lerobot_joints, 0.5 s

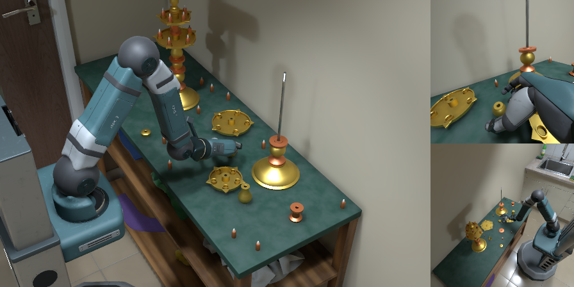R joints -6 32 137 -48 63, 568 88 53, 49 59 -64, 77 -64 0, 46, tips 15 5 124, 15 89 126, 7 43 74. Torso joints 485. Base. Camera -199 -1091 1253, 40 65 -65, 85 -52 0
{"j1.pos": -5.7, "j2.pos": 31.9, "j3.pos": 137.2, "j4.pos": -48.2, "j5.pos": 63.1, "grip.pos": 48, "thumb_x.pos": 14.6, "thumb_y.pos": 4.8, "thumb_z.pos": 124.5, "index_x.pos": 15.0, "index_y.pos": 88.5, "index_z.pos": 125.7, "middle_x.pos": 6.6, "middle_y.pos": 43.3, "middle_z.pos": 74.4, "t1.pos": 485.2, "forward.pos": 0.0, "left.pos": 0.0, "turn_left.pos": 0.0}

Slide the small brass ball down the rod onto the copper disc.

{"j1.pos": -5.6, "j2.pos": 35.1, "j3.pos": 134.9, "j4.pos": -49.1, "j5.pos": 63.3, "grip.pos": 48, "thumb_x.pos": 14.6, "thumb_y.pos": 5.0, "thumb_z.pos": 124.5, "index_x.pos": 14.9, "index_y.pos": 88.4, "index_z.pos": 125.7, "middle_x.pos": 6.6, "middle_y.pos": 43.4, "middle_z.pos": 74.5, "t1.pos": 485.1, "forward.pos": 0.0, "left.pos": 0.0, "turn_left.pos": 0.0}
